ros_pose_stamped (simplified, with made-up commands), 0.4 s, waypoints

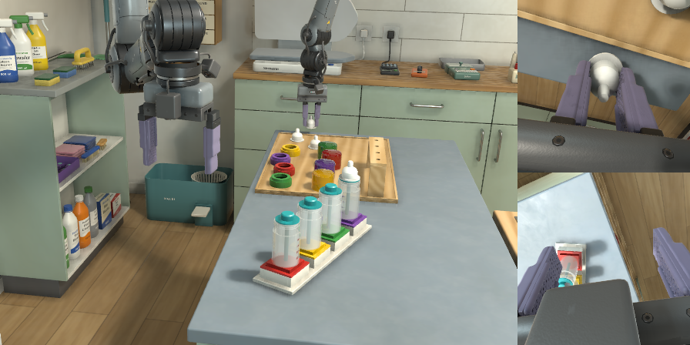R 369 -436 281, 0 0 -100, -94 -35 0, 94. L -72 598 46, 0 1 -100, -80 -59 0, 27. Base. Camera 1040 -1088 605, -58 74 -35, 78 62 2
right_pose: {position: {x: 0.3690, y: -0.4356, z: 0.2813}, orientation: {x: 0.820, y: -0.572, z: -0.002, w: 0.001}}
right_gripper: {position: 0.0940}
left_pose: {position: {x: -0.0720, y: 0.5981, z: 0.0464}, orientation: {x: -0.893, y: 0.450, z: 0.004, w: 0.002}}
left_gripper: {position: 0.0274}
base: {forward: 0.0000, left: 0.0000, turn_left: 0.000}

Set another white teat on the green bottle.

right_pose: {position: {x: 0.3692, y: -0.4362, z: 0.2818}, orientation: {x: 0.820, y: -0.572, z: -0.002, w: 0.001}}
left_pose: {position: {x: 0.0106, y: 0.4874, z: 0.0946}, orientation: {x: -0.893, y: 0.450, z: 0.002, w: 0.001}}
left_gripper: {position: 0.0253}
